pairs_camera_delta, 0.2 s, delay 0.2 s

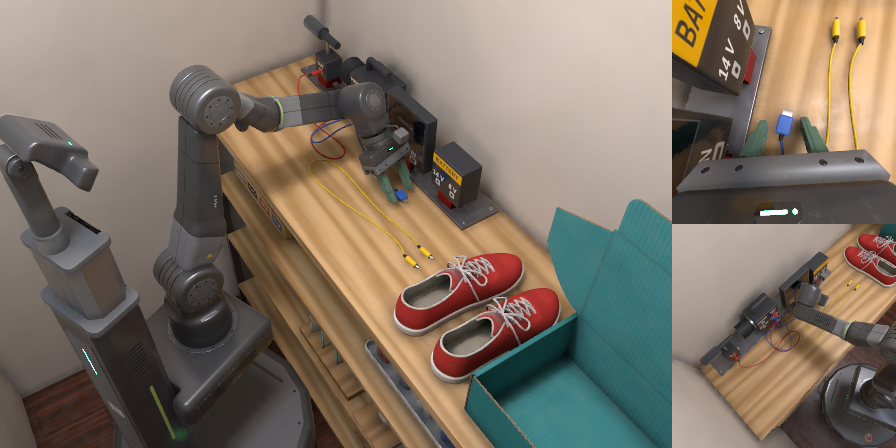R 144 -76 1553, 39 83 40, -69 55 -47, 47. Camera 1110, -3 -68 -73

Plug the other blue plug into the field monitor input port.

position x=+0 y=+4 z=+4 rotation rx=+0.1 ry=+0.0 rz=+0.0 grip=-40
